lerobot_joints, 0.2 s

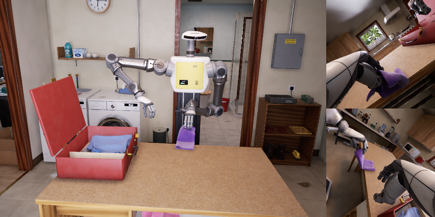R joints 29 100 -73 144 31 -13 32, 394 -284 188, 7 12 -99, 57 81 14, 44, tips 14 21 134, 25 81 135, 6 81 135, -11 82 132. L joints -20 6 -59 119 -65 -55 56, 386 -10 107, 53 -5 -85, -84 8 -53, 0, tips 18 -45 133, 26 -61 136, 5 -62 136, -11 -54 132. Torso joints 809. Base. Camera 2147 -31 729, -96 -8 -27, -9 100 1
{"right_j1.pos": 29.1, "right_j2.pos": 99.8, "right_j3.pos": -72.5, "right_j4.pos": 144.2, "right_j5.pos": 31.0, "right_j6.pos": -13.2, "right_j7.pos": 32.1, "right_grip.pos": 42, "right_thumb_x.pos": 13.7, "right_thumb_y.pos": 20.7, "right_thumb_z.pos": 134.1, "right_index_x.pos": 24.9, "right_index_y.pos": 80.6, "right_index_z.pos": 135.3, "right_middle_x.pos": 6.2, "right_middle_y.pos": 80.7, "right_middle_z.pos": 135.4, "right_ring_x.pos": -11.3, "right_ring_y.pos": 81.6, "right_ring_z.pos": 131.8, "left_j1.pos": -19.6, "left_j2.pos": 5.6, "left_j3.pos": -58.5, "left_j4.pos": 118.6, "left_j5.pos": -65.1, "left_j6.pos": -54.5, "left_j7.pos": 56.0, "left_grip.pos": 0, "left_thumb_x.pos": 17.8, "left_thumb_y.pos": -45.4, "left_thumb_z.pos": 133.1, "left_index_x.pos": 26.0, "left_index_y.pos": -60.9, "left_index_z.pos": 135.7, "left_middle_x.pos": 5.2, "left_middle_y.pos": -61.8, "left_middle_z.pos": 135.9, "left_ring_x.pos": -11.4, "left_ring_y.pos": -54.5, "left_ring_z.pos": 131.7, "t1.pos": 808.6, "forward.pos": 0.0, "left.pos": 0.0, "turn_left.pos": 0.0}

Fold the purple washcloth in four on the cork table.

{"right_j1.pos": 29.1, "right_j2.pos": 99.9, "right_j3.pos": -72.6, "right_j4.pos": 144.2, "right_j5.pos": 31.0, "right_j6.pos": -13.2, "right_j7.pos": 32.1, "right_grip.pos": 42, "right_thumb_x.pos": 13.5, "right_thumb_y.pos": 21.0, "right_thumb_z.pos": 134.1, "right_index_x.pos": 25.0, "right_index_y.pos": 80.5, "right_index_z.pos": 135.3, "right_middle_x.pos": 6.2, "right_middle_y.pos": 80.7, "right_middle_z.pos": 135.4, "right_ring_x.pos": -11.3, "right_ring_y.pos": 81.7, "right_ring_z.pos": 131.8, "left_j1.pos": -16.0, "left_j2.pos": 4.2, "left_j3.pos": -58.7, "left_j4.pos": 120.1, "left_j5.pos": -58.9, "left_j6.pos": -60.2, "left_j7.pos": 50.6, "left_grip.pos": 0, "left_thumb_x.pos": 22.8, "left_thumb_y.pos": -82.5, "left_thumb_z.pos": 110.9, "left_index_x.pos": 20.6, "left_index_y.pos": -36.0, "left_index_z.pos": 123.8, "left_middle_x.pos": 5.4, "left_middle_y.pos": -47.1, "left_middle_z.pos": 128.6, "left_ring_x.pos": -11.4, "left_ring_y.pos": -54.4, "left_ring_z.pos": 131.7, "t1.pos": 808.4, "forward.pos": 0.0, "left.pos": 0.0, "turn_left.pos": 0.0}
